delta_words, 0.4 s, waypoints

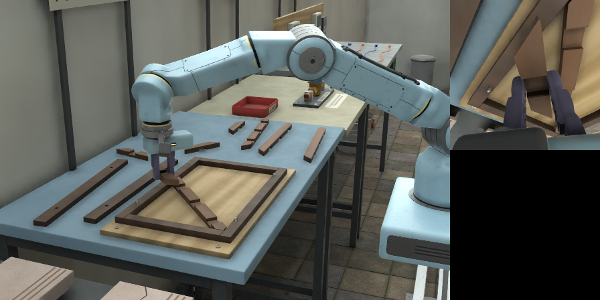R -149 456 1182, -1 100 0, 88 1 47, 23. Base. Camera 530, 0 32 95, 100 1 0

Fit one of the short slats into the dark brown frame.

R left 14 down 10 near 80 cw 4 close 22 B500500500
